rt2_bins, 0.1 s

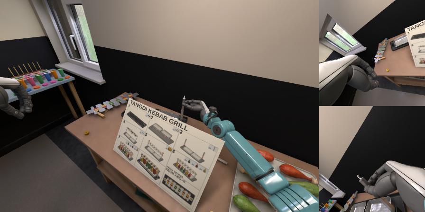R 686 -200 173, 56 83 -8, 83 -56 -2, 0, tips 17 36 124, 18 57 125, 6 45 63. L 491 370 323, 0 0 -100, -100 0 0, 10, tips 15 -35 125, 21 -59 125, 4 -59 125. Base. Head -6 36. Camera 154 -9 563, 80 -8 -59, -10 -99 0

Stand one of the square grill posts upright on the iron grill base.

0 128 128 126 128 128 128 254 128 128 128 128 128 128 128 128 128 128 128 128 128 128 128 229 128 128 128 128 128 128 128 128 128 128 128 128 128 128
